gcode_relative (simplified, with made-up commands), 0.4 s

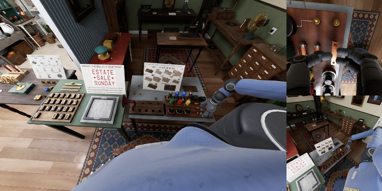R 297 -673 73, 0 0 -100, -92 38 0, 9, tips 0 -16 158, 15 15 160, -15 15 160. Base. Head -20 54. Camera 120 -36 884, 55 -19 -81, -34 -94 -1

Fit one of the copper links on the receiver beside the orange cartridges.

G91 G1 X0.8 Y0.1 Z-9.0 A-0.2 B0.1 C-0.3 S0.0
